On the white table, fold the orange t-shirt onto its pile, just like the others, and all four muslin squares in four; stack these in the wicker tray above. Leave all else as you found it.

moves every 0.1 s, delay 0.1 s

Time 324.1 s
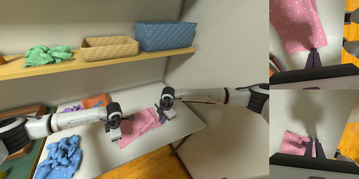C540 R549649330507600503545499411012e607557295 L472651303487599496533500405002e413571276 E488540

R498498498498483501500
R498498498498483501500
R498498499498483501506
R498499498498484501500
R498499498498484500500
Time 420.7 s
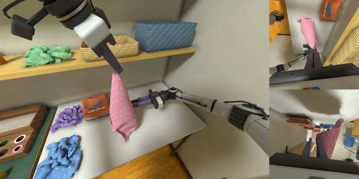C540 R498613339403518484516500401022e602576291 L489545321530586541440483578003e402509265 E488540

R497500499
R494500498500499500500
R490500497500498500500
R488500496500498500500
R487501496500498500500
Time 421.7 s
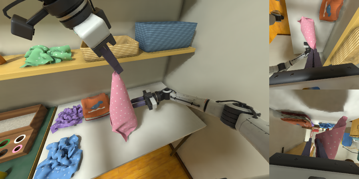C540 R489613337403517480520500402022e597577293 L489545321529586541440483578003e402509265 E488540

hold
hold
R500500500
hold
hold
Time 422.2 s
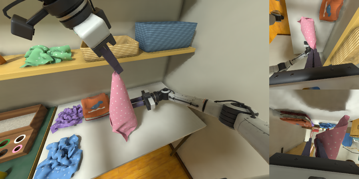C540 R486613336404518481520500402022e596578294 L489545321529586541440483578003e402508265 E488540

hold
R500500500500500500493
hold
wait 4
R500500500500500500494
R499500500
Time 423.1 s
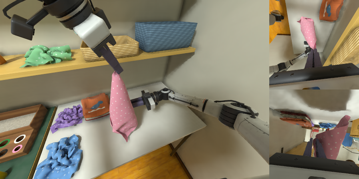C540 R486613336403518481520500402015e596578294 L489545321530586541440483578003e402509265 E488540

R499500500500500500495
R499500500
R499500500
R498500500
hold
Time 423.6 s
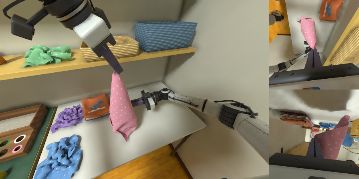C540 R486613336403518481520500402002e596578294 L489545321530586541440483578003e402509265 E488540

hold
hold
hold
hold
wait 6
R501500501
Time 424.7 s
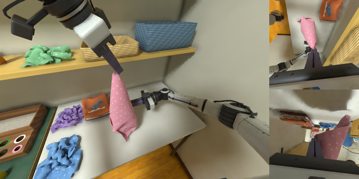C540 R485613336403518481520500402002e595578294 L489545321530586541440483578003e402509265 E488540

R507500503502500498500 L499501501501500501500
R514500505504501495500 L498503502
R522499507505501492500 L497504502501500502500
R527498509507502490500 L496505502501500503500
R528497510507502490500 L496506503502500503500
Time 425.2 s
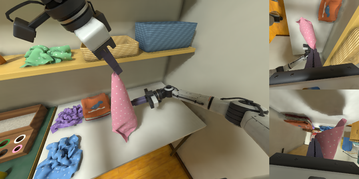C540 R493613339405527484518504402002e600574293 L488546322527586543440481578003e402509265 E488540

R528497510507501490500 L495506503502499503500
R527495510507502489500 L495506503501499503500
R526494509507502489500 L495505504501500503500
R526492508507502490500 L495505503502500503500
R525490508507502490500 L495506503502499503500
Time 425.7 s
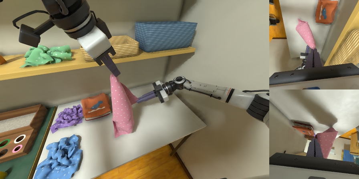C540 R507610344412546492516513402002e610562291 L485549323523586545441475577003e402509266 E488540

R523488508508502490500 L496506503502499503500
R522487508507501490500 L496505503501500503500
R522486507507501489500 L496505503501500503500
R521485507507502489500 L495506504502499503500
R520484507507502490500 L495506503502499503500
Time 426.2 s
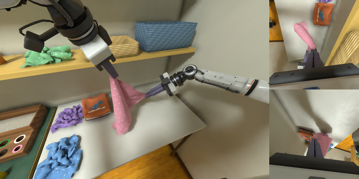C540 R521603348424564504516525404002e617552287 L483552325517586548442469575003e403509266 E488540

R518481506507502490500 L495505503501500503500
R517480506507502489500 L495505503501500503500
R515480505507502489500 L496506503501499503500
R514479504507502490500 L496506503502499503500
R513477504508502490500 L495506503502499503500
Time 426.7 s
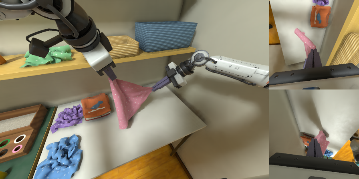C540 R531592351438577516518534408002e620544283 L480556327511586551443464574003e403509266 E488540

R511476504508502490500 L495505503502500503500
R509476503507502490500e499483499 L495505503501500503500
R507475502507502490500e497483502 L495506503501499503500e501498499
R506474502507502489500 L495506503502499503500e501496499
R504475501507502489500 L496505503502500503500
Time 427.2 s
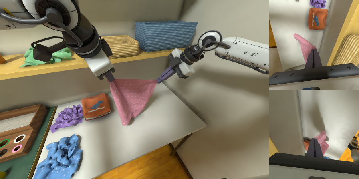C540 R536579353453584529521542412002e621535282 L478558329507585553444459572003e403509266 E488540

R502475500507502490500 L496506504501500503500
R500474500507502490500 L496506504501500503500
R500474500507502490500 L495505503502499502500
R499480499505501492500 L496504502501499502500
R499486498504501494500 L497503501
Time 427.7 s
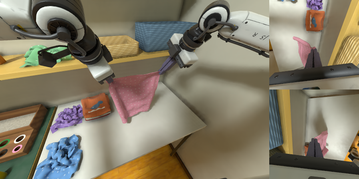C540 R537564353473587542528549417002e616527285 L475562331501583556446454570003e404509267 E488540

R500493500 L499502501501500501500
hold
L500500500500500500500
hold
hold
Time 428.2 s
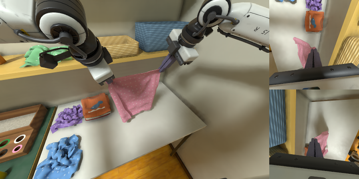C540 R537562353477586545529550418002e614525286 L475563331500583556447453570003e404509267 E488540

hold
hold
hold
hold
hold
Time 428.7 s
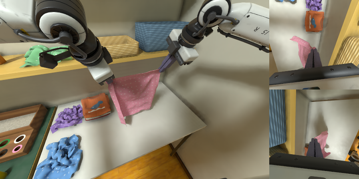C540 R537562353477586545529550418002e614525286 L475563331500583556447453570003e404509267 E488540

hold
hold
hold
hold
hold
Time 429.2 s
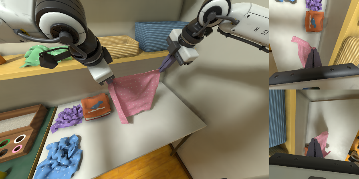C540 R537562353477586545529550418002e614525286 L475563331500583556447453570003e404509267 E488540

hold
hold
hold
hold
hold
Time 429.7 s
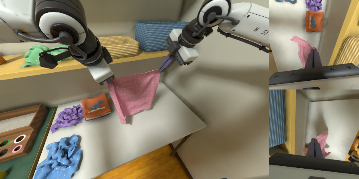C540 R537562353477586545529550418002e614525286 L475563331500583556447453570003e404509267 E488540

hold
hold
hold
hold
hold
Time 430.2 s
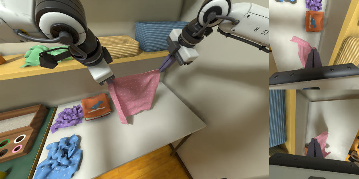C540 R537562353477586545529550418002e614525286 L475563331500583556447453570003e404509267 E488540

hold
hold
hold
hold
hold
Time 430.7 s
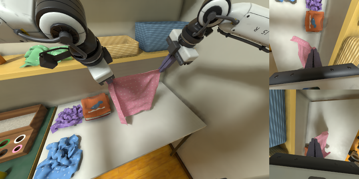C540 R537562353477586545529550418002e614525286 L475563331500583556447453570003e404509267 E488540

hold
L501499499
R499500502501498499500 L501500496500502499500
R497500504502495497500 L502500491501504498500
R495501507503493495500 L503501487501505497500
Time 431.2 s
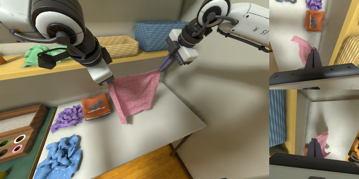C540 R536562353477586545531550420002e614525286 L475563330502583556447453571003e403509266 E488540

R495501508505491495500 L505501484501506497500
R494501508505490495500 L506501484501506496500
R493501508505491494500 L507501484501506496500
R493501509505491494500 L507501484501507496500
R492501508505491495500 L508501484502507496500
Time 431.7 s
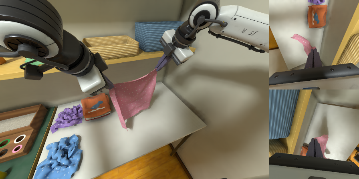C540 R533562358478585548550552431002e611525289 L478563321515580558453455575003e396512263 E488540

R492501507505491495500 L509501484502507496500
R491500507505491494500 L509501485501507496500
R490500506504490494500 L509501485501506496500
R490501506504490494500 L509501486501506496500
R489501505505491495500e494496503 L510501486501507496500
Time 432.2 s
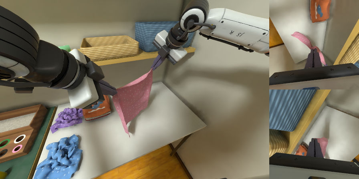C540 R529563361479583551565551444002e607524292 L482563313527577558458455579003e391515259 E488540

R489501505505491495500 L510501486501507496500
R488500504505491495500 L511501487501507496500e494503495
R488500504504491494500 L513501488501507496500
R488501504504490494500 L513501489501507496500
R487501503505490495500 L512501489501507496500
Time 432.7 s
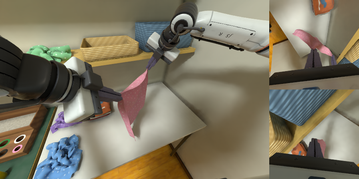C540 R522563364478581554581546463002e603522295 L489564305541573555467456584003e387518257 E488540

R487501502505491495500 L512501489502507496500
R487501501505491494500 L513501489502507496500
R486501501505490494500 L514501491501506496500
R486501501504490495500 L514501492501506496500
R486501500504491495500 L514501492502507496500
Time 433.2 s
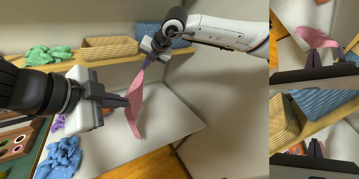C540 R514564365476579557590539483002e599522297 L496565299553568551474456586003e386522257 E488540

R486501499505491494500 L514500492502507495500
R485501498505491494500 L514500493501507495500
R485500497504491495500 L514501494501507496500
R485500497504490495500 L515501495502507496500
R485501496505490495500 L515501495502506496500
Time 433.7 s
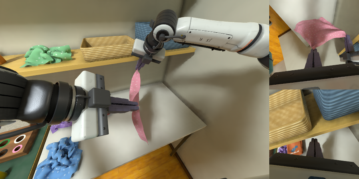C540 R506564365475577559595530502002e594521300 L504565295565562545482456588003e386526259 E488540

R486501495505491494500 L514501496501506496500
R486500495504491494500 L514501497501507496500e503506504
R485500494504490495500 L515501498502507496500e503499503
R485501494504491495500 L514501498502506496500e504491501
R489501495504493496500e493494501 L511500498501505497500e503490500
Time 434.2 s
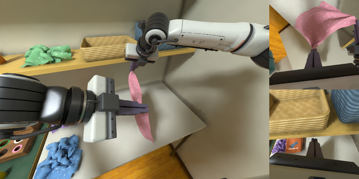C540 R498565362472574561596518522002e590520301 L512566294574555538489454588003e387529261 E488540

R492500496503495497500 L507500499501504498500e502492500
Le501494499
hold
L500500500
hold
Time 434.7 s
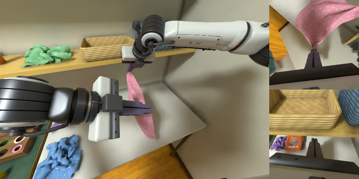C540 R495565361471574561595514528002e587519302 L515566293577553535492453588003e388525261 E488540

R500500500
hold
hold
hold
hold
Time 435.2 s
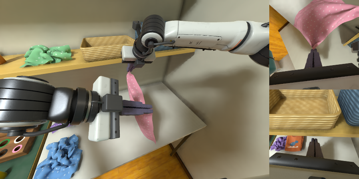C540 R495565361471574561595514528002e588519302 L515566293577553535492453588003e388525261 E488540

hold
hold
hold
hold
hold
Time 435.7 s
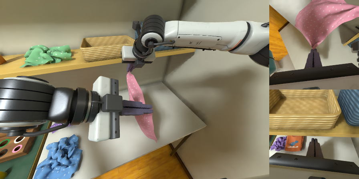C540 R495565361471574561595514528002e588519302 L515566293577553535492453588003e388525261 E488540

hold
hold
hold
hold
hold
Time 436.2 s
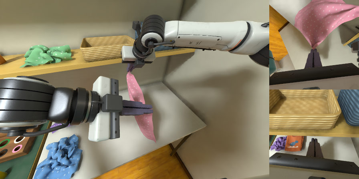C540 R495565361471574561595514528002e588519302 L515566293577553535492453588003e388525261 E488540

hold
hold
hold
hold
hold
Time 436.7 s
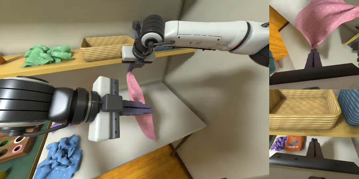C540 R495565361471574561595514528002e588519302 L515566293577553535492453588003e388525261 E488540

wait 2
R497505501501499500500 L501505496499499499500
R495511502 L502511493
R496516503502499501500 L503515493
R499518504503499501500 L504518494
R505518504502500502500 L508519498501501501500e507507510
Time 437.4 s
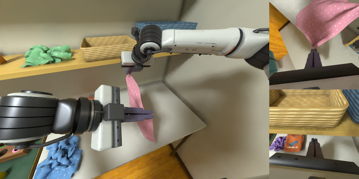C540 R494570362470572563595514530002e587521303 L516571291577553535491454588003e389529263 E488540

R510517504501500502500 L511517503503502502500e512499512
R516516506501500502500 L516516505504503502500e516497515
R519517508 L519516506504503502500e521500518
R521516509501500501500 L521515507505503502500e523505519
R521515508501500501500 L521516507505503502500e522510518
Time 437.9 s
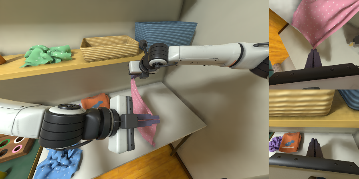C540 R500579364468570564594516530002e594527301 L523579292577553535496449586003e397531270 E488540

R520515507501500501500 L519516507504503502500e521512515
R518516507 L518516506503503502500e519513513
R517516507 L517516506503503502500
R518516506500500499500 L517516505503502502500
R518517506500500498500 L517516505503502502500
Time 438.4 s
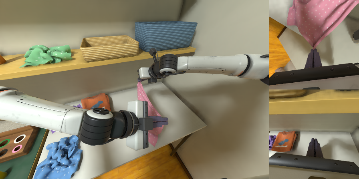C540 R512588368467569565594517530002e603533298 L535589296577553535503442582003e408537279 E488540

R517516506 L517516505503502502500
R516516506500500499500 L517516505503502502500
R518516506500500498500 L517516505503502502500
R517516506500500498500e506503496 L517516506502502502500
R517517506500500497500e504501497 L517516506501502502500e520502506
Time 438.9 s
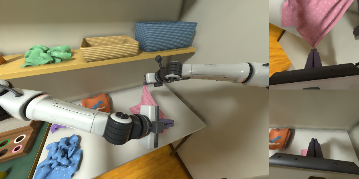C540 R521597372469570564594514530002e608537295 L544598299576555535509438578003e419543283 E488540

R517516506499500496500 L516516505500502501500e520497506
R517516506499500495500 L516516505500502501500e519499505
R517516505499500495500 L517516506500503501500
R516516505500500495500 L516516505499502501500
R513512505500500496500 L512512504499501501500
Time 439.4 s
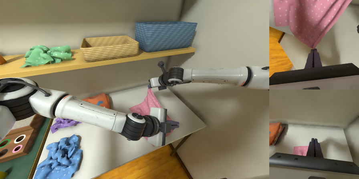C540 R531607375475573563595506530002e610538294 L554608303576556531514438577003e430544286 E488540

R509509503 L508509503500501501500
R504504501500500499500 L504504502
R501501501
hold
hold
